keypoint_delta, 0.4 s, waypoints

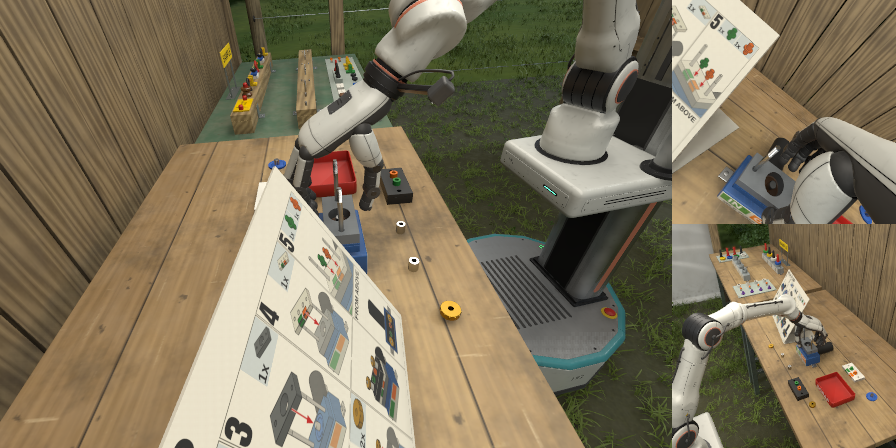R -14 332 465, 1 100 0, -99 1 -12, 70, tips 21 21 177, 30 112 178, 5 112 178, -18 112 173, -39 116 155. Camera 439, -3 63 78, 100 6 0

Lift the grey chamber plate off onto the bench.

R500515500485500497513499501t500507500i500494500m500492500r500492500l500493500
